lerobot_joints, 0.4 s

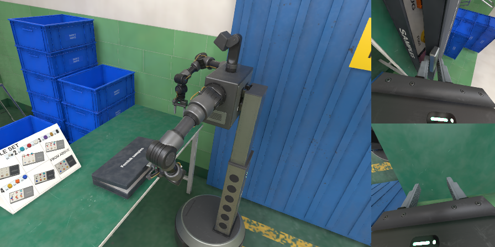R joints 89 35 -119 106 -61 -9 65, 469 -260 927, 0 0 -100, 100 8 0, 66. L joints 29 72 -121 114 58 1 -40, 333 353 901, 79 -47 -40, 38 -14 92, 21. Torso joints 863. Base. Camera -281 1333 1845, 34 -80 -50, -90 -44 8
{"right_j1.pos": 88.7, "right_j2.pos": 34.6, "right_j3.pos": -118.9, "right_j4.pos": 106.5, "right_j5.pos": -61.3, "right_j6.pos": -9.2, "right_j7.pos": 65.1, "right_grip.pos": 60, "left_j1.pos": 29.5, "left_j2.pos": 71.5, "left_j3.pos": -120.6, "left_j4.pos": 113.6, "left_j5.pos": 58.4, "left_j6.pos": 0.5, "left_j7.pos": -40.0, "left_grip.pos": 19, "t1.pos": 862.8, "forward.pos": 0.0, "left.pos": 0.0, "turn_left.pos": 0.0}

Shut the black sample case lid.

{"right_j1.pos": 88.7, "right_j2.pos": 34.6, "right_j3.pos": -118.9, "right_j4.pos": 106.5, "right_j5.pos": -61.3, "right_j6.pos": -9.2, "right_j7.pos": 65.1, "right_grip.pos": 60, "left_j1.pos": 27.7, "left_j2.pos": 69.8, "left_j3.pos": -120.3, "left_j4.pos": 111.5, "left_j5.pos": 61.2, "left_j6.pos": 1.0, "left_j7.pos": -40.8, "left_grip.pos": 19, "t1.pos": 862.7, "forward.pos": 0.0, "left.pos": 0.0, "turn_left.pos": 0.0}
